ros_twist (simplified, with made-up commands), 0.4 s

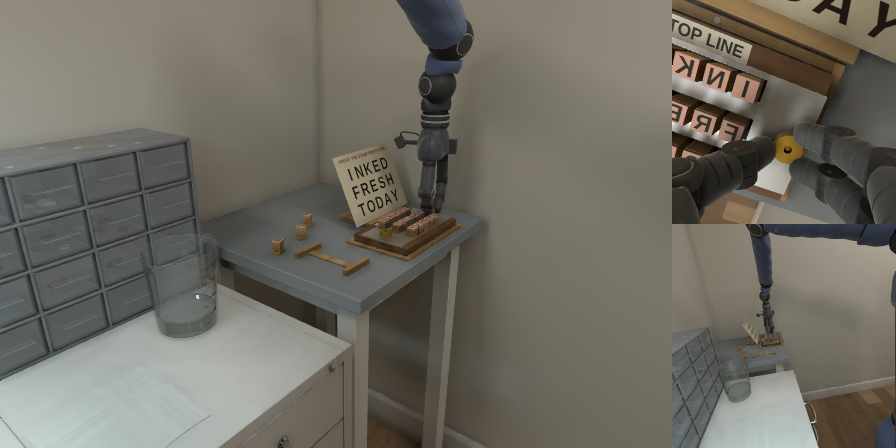R -136 -989 46, 0 0 -100, -68 -73 0, 11, tips 0 -18 176, 15 17 178, -15 15 177. Base. Camera 445 -89 409, -34 -87 -36, -93 37 -1

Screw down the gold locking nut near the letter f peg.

twist: {linear: {x: 0.003, y: -0.006, z: 0.001}, angular: {x: -0.03, y: -0.01, z: -1.92}}
gripper: {position: 0.000}
thumb: {thumb_x: 0.000, thumb_y: 0.000, thumb_z: 0.000}
index: {index_x: 0.000, index_y: 0.000, index_z: 0.000}
middle: {middle_x: 0.000, middle_y: 0.000, middle_z: 0.000}
cmd_vel: {linear: {x: 0.000, y: 0.000}, angular: {z: 0.000}}
